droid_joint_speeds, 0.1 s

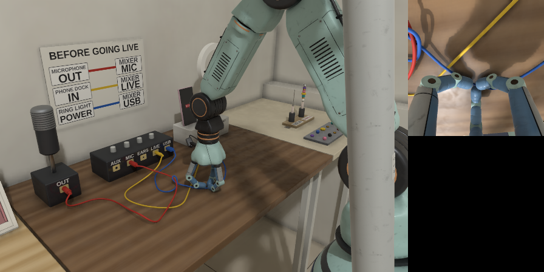R joints -2 17 122 -1 30 133, 376 16 1, -1 0 -100, -63 -77 1, 5, tips 0 -14 131, 8 4 133, -8 5 133. Torso joints 157. Base. Camera -166 620 493, 63 -68 -38, -73 -68 0

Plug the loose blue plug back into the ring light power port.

[0.00, 0.00, 0.00, 0.00, 0.00, 0.00, 1.00, 0.000, 0.000, 0.000, -0.015, -0.019, 0.001, 0.016, -0.015, 0.002, 0.000, 0.000, 0.000, 0.00]
